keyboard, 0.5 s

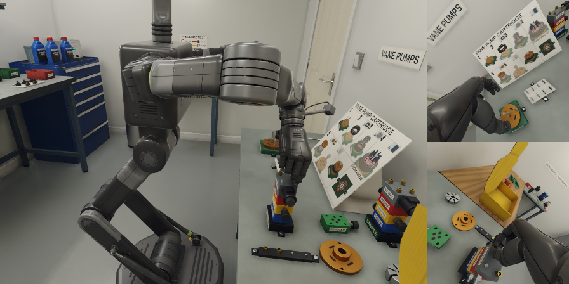R 231 360 573, -1 100 0, -2 0 -100, 1, tips 15 35 124, 16 56 126, 7 45 63, -10 43 56, -22 42 51. L 265 283 1035, 0 100 0, -99 0 11, 72, tips 15 -3 125, 23 -90 126, 6 -91 126, -10 -40 66, -22 -39 59. Base. Camera 530, 2 41 91, 100 -4 0

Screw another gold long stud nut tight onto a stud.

R> a5 r21 s3 q4 z9 thumb 0 -9 0 index -1 9 0 middle 0 0 2 ring 0 -1 2 little 0 -1 1
